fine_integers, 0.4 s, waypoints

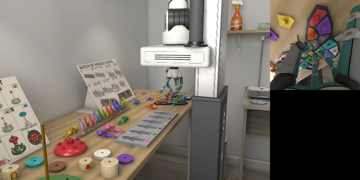R 192 -398 53, 0 0 -100, -98 18 0, 21, tips 0 -19 146, 113 -37 129, 11 15 147, -11 15 147, -111 -36 131. Base. Camera -257 1154 407, 42 -88 -21, -91 -42 -2
19236,-39820,5300,20090,-24111,-7,2123,0,-1858,14644,11281,-3676,12918,1076,1465,14667,-1129,1539,14672,-11088,-3619,13089,0,0,0

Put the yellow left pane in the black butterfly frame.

29611,-39381,4707,24113,-20201,32,2135,0,-1876,14647,11385,-3712,12797,1078,1484,14677,-1133,1562,14673,-11226,-3691,12963,1,-1,-1
